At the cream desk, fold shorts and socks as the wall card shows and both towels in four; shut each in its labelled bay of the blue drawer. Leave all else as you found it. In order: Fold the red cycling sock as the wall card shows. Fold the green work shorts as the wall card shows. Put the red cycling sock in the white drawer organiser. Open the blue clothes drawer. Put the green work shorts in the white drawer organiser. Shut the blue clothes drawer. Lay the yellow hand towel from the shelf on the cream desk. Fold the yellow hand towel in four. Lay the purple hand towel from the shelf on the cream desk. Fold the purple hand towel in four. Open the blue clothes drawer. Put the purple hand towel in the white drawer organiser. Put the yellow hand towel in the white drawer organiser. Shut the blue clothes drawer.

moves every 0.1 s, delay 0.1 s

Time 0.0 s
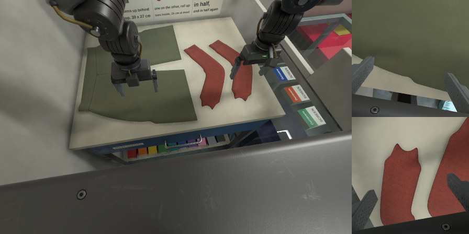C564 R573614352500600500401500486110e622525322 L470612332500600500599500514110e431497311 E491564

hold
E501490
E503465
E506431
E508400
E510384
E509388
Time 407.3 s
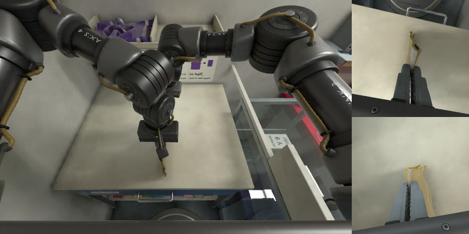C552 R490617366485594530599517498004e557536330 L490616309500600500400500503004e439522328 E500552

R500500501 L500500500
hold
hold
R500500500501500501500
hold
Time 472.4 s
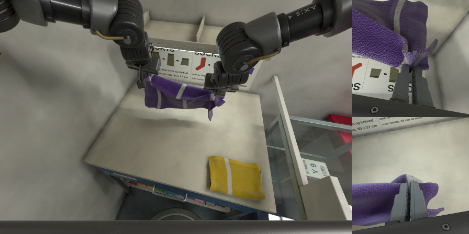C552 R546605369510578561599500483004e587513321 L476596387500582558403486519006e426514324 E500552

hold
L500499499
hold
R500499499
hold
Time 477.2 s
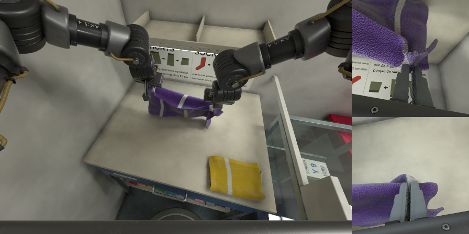C552 R545621369510580559599500483004e585525326 L475613387500582557403486520006e427523328 E500552

R487507500498500500500 L487507501
R486507499 L486508499499500501500
R484507498498500501500 L484508497
R483507496 L483508495499500501500
R483507495498500500500 L482508494498500501500
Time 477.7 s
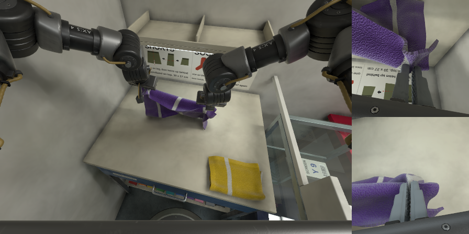C552 R537625368509582556599500483004e578528328 L467617386499583556403485520006e421526328 E500552

R483508493 L483508493
R484508492498501500500 L484509491498500502500
R487509490 L486511488498499502500
R489510488498500500500 L488513485498499502500
R491512486498500500500 L490514483498499502500
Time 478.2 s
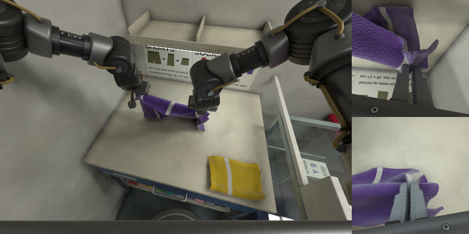C552 R531629364510583554599500483004e571531329 L461622382497585553403484520006e416527327 E500552

R493513484498500501500 L492514482498500502500e491514501
R494512483498500501500 L494514481498500502500
R496512483498500500500 L495515480498500502500
R496512483498500500500e489506501 L496514480498499502500
R496512483498500500500 L496515480498499502500
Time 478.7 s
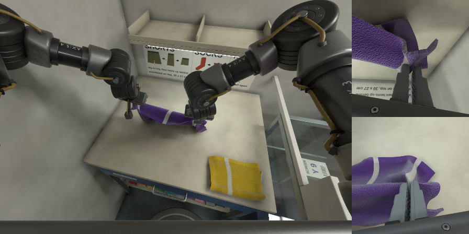C552 R528636355509586551599500483004e567536330 L457630371493586550404481520006e414533328 E500552

R495511483497500500500 L495515480497499501500
R495512483497500500500 L494515479497499501500
R495512483497501501500 L493515479497499502500
R495512483496500501500 L494515479497500502500
R496512483496500500500 L495515479496500502500
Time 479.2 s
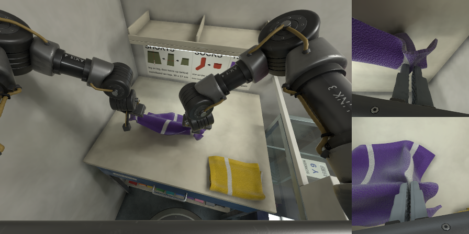C552 R525642347508588546599500483004e563540330 L454637361490589545404480520006e413537328 E500552

R496512483496500500500 L495514479497499502500
R496512482497501500500 L495515479497499502500
R496511483497500501500 L494515479497499502500
R496511482496500501500 L494515478496499502500
R496511482496500500500 L495514478496499501500e505507502
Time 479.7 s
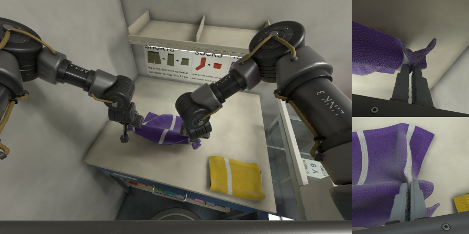C552 R523648338507591541599500483004e560545331 L451645351487591540404478519006e414542329 E500552

R496510483495500500500 L496513479496499502500
R496510483495500501500 L495512480496499502500
R495509482494500501500 L494513479496499502500
R495509482494500501500e494504500 L494513479496499502500
R495509482494500501500e495504500 L494512479495499502500
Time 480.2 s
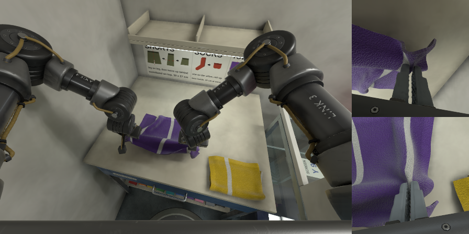C552 R520652330506594532599500483004e558548331 L448651340483593534405476519006e416545330 E500552

R495509482495500501500e496507500 L494511480495499502500
R496509482494501501500 L495512479495499503500
R496508483494501501500 L496512480496499503500
R498505489 L497508487
R499502496
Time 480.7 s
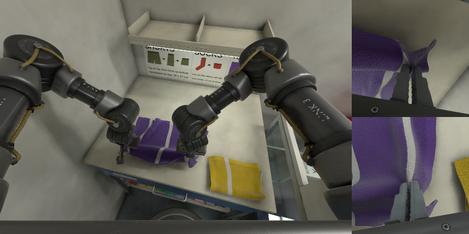C552 R519656323504597525598500483004e557552331 L446656332480594528405474519006e419550331 E500552

L499500499
hold
hold
hold
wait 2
R500505500499500500500 L500505500499500500500
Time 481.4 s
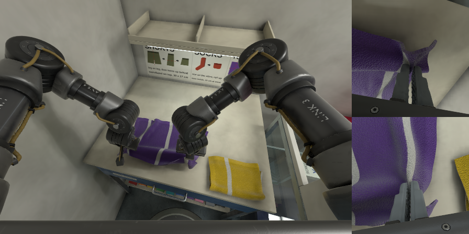C552 R519656323504597525598500483004e557552331 L446656332480594528405474519006e419550331 E500552

R500510501498500500500 L500510500498500500500
R501514501497501500500 L500514501498501499500
R501514502497501501500 L500514502498501499500e492515497
R501514501497501501500 L500513501e490519497
R500513501497501501500 L500512500498501500500e493517497
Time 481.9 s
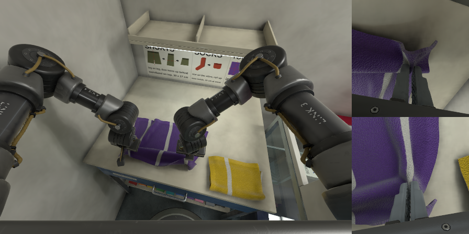C552 R519662323504598521598500482004e560557331 L446662333481595525405475521006e416556330 E500552

R500512499497501500500 L500512498e494515498
R499512497498502500500 L499512497498501499500e496511497
R499509495499501500500 L499510495
R498506495 L498506495
R498504494 L499504493
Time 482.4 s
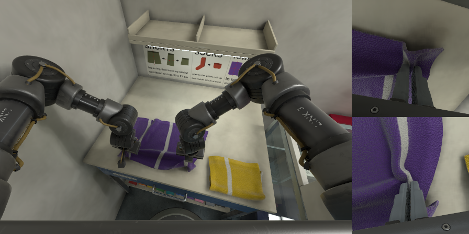C552 R518667322504598518598500480004e560562330 L446667331482596523406476523006e414561329 E500552

R499504494 L498503494
R499504494 L498503494
R499504495 L498503495
R499502497
L499501498
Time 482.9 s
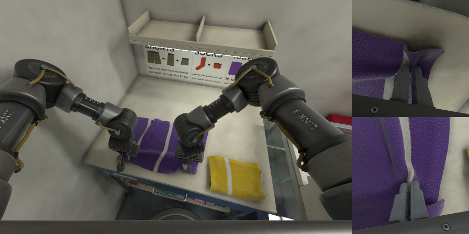C552 R518669319504598518598500480004e559564330 L445669329482596523405476523006e413563329 E500552

hold
hold
hold
R503501499499500500540 L498500501501500502540
R505501498499500500540 L495499502501500504540
R507501498500501500540 L494499502501500505538
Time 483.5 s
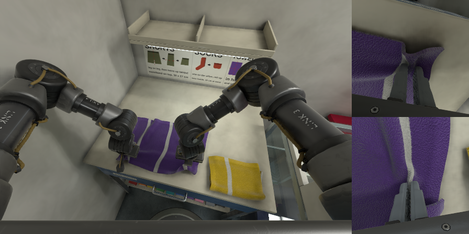C552 R519669319504599517598500480023e560564330 L443669329478595524406473522032e415563329 E500552

R507501498500501500532 L494498502501500504500
R508501498 L494499502501501504500
R507498498 L494496502501501504500
R507486499500501500500 L500485501499500503500
R507473502500502500500 L507473500497498502500
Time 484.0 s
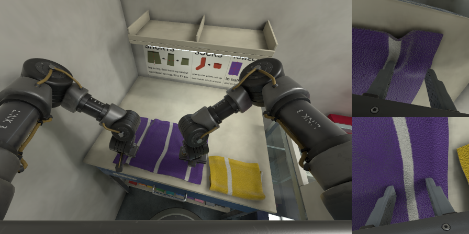C552 R522668318504599517598500479048e563563330 L441666329473593524408468523048e418562330 E500552

R504463504500502500500 L515466499496498502500
R501463505500502500500 L519467497496498502500
R499476503e499477501 L514479497e519477505
R499490502e498489500 Le511487503
Re498497500
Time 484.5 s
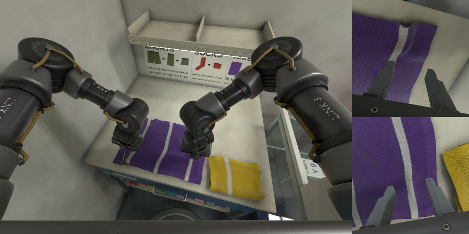C552 R523654320504598517597500477048e564551331 L447654329471594519408467522048e425551332 E500552

hold
hold
hold
hold
R500500499
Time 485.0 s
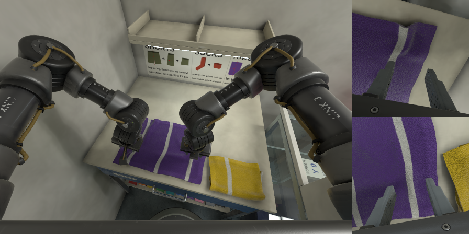C552 R523654320504599517597500477048e564551331 L447654329471594519408467522048e425550332 E500552

R500500499
hold
hold
hold
R496500512500501500500 L507499497499501498500
R491499525501501500500 L513499493499501495500
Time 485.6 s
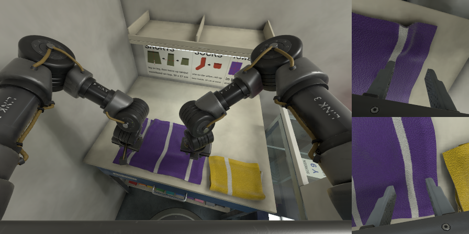C552 R522654321504599517597500476048e564551331 L448654328471594519408468523048e425550332 E500552

R489498533502501500500 L516499491500501494500
R489498533502501500500 L515500490500501494500
R489498532503502500500 L515500490500502494500
R489498532 L516499490499502494500
R489499532503501500500e489498500 L516499491499501494500
